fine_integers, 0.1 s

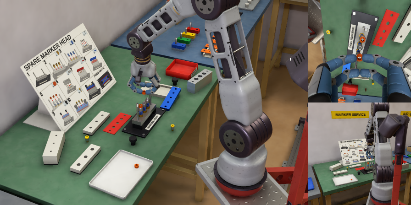R 441 -456 134, -11 -13 -99, 82 -57 -1, 10, tips 18 -13 131, 18 13 130, -18 8 128, -18 -7 128. Base. Camera 1003 909 1078, -33 -76 -56, -91 41 0
44077,-45551,13441,27148,14154,-2397,1014,1842,-1307,13054,1842,1307,13030,-1842,768,12791,-1842,-742,12823,0,0,0

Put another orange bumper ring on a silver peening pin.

44123,-45674,11969,27106,14130,-2496,0,1842,-1052,12844,1842,828,12784,-1842,803,12781,-1842,-788,12813,-3,6,2
